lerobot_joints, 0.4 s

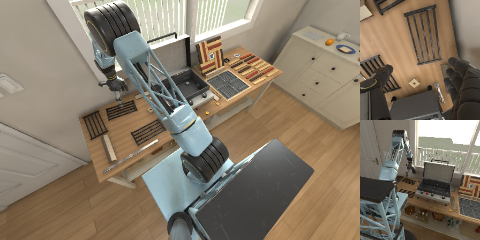R joints -8 48 -1 87 1 45 34, 809 98 189, 0 1 -100, 88 -47 0, 136, tips 0 -81 176, 30 78 178, 0 78 178, -30 78 178. Torso joints 597. Base. Camera -5 162 954, 42 -32 -85, -60 -80 0
{"j1.pos": -8.0, "j2.pos": 47.7, "j3.pos": -1.0, "j4.pos": 87.3, "j5.pos": 1.4, "j6.pos": 44.8, "j7.pos": 34.1, "grip.pos": 89, "thumb_x.pos": 0.0, "thumb_y.pos": -80.8, "thumb_z.pos": 176.1, "index_x.pos": 30.3, "index_y.pos": 78.0, "index_z.pos": 177.8, "middle_x.pos": 0.0, "middle_y.pos": 78.5, "middle_z.pos": 177.7, "ring_x.pos": -30.3, "ring_y.pos": 78.2, "ring_z.pos": 178.2, "t1.pos": 596.8, "forward.pos": 0.0, "left.pos": 0.0, "turn_left.pos": 0.0}

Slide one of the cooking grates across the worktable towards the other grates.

{"j1.pos": -10.0, "j2.pos": 57.4, "j3.pos": 1.6, "j4.pos": 77.0, "j5.pos": -1.3, "j6.pos": 45.0, "j7.pos": 28.0, "grip.pos": 89, "thumb_x.pos": 0.0, "thumb_y.pos": -81.4, "thumb_z.pos": 175.7, "index_x.pos": 30.3, "index_y.pos": 78.4, "index_z.pos": 177.7, "middle_x.pos": 0.0, "middle_y.pos": 78.1, "middle_z.pos": 177.6, "ring_x.pos": -30.3, "ring_y.pos": 78.5, "ring_z.pos": 177.4, "t1.pos": 596.8, "forward.pos": -0.1, "left.pos": 0.0, "turn_left.pos": 0.0}
